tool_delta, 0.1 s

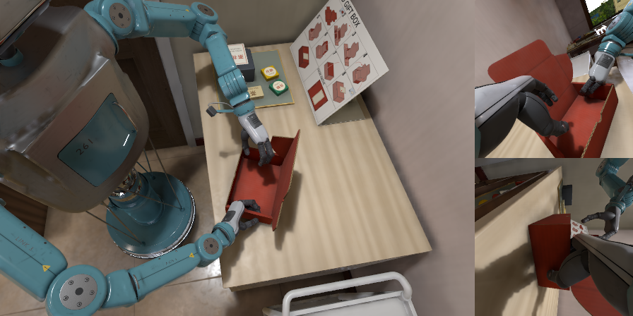R 57 848 222, 70 71 7, 6 -15 99, 6, tips 11 39 122, 19 59 124, 3 59 124. L 57 751 384, 2 94 -35, -69 27 68, 48, tips 15 -16 125, 21 -78 125, 4 -78 125. Base. Camera 1704, 0 89 45, 100 -1 0

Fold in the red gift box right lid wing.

R502500502500500500503t500498500i500502500m500502500 L494494503488488490501t500500500i500500500m500500500 B500500500
